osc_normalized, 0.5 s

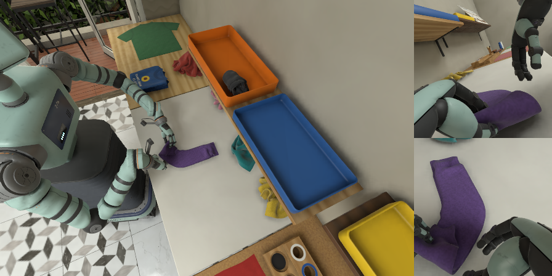R 407 -63 841, -12 66 -75, 67 -50 -55, 36, tips 13 15 104, 17 64 105, 3 63 105. L 447 26 810, -2 -55 -84, -75 56 -35, 7, tips 12 -28 105, 18 -48 105, 3 -48 105. Base. Camera 586 -464 1696, 6 50 -86, 100 -10 1

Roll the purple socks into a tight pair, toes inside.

[-0.013, -0.014, 0.039, -0.331, -0.436, -0.002, 0.04, 0.000, 0.000, 0.000, 0.004, 0.008, 0.000, 0.000, 0.000, 0.000, 0.024, -0.017, 0.020, 0.336, 0.440, 0.003, 0.89, 0.000, 0.000, 0.000, 0.000, 0.000, 0.000, 0.000, 0.000, 0.000, 0.000, 0.000, 0.000]
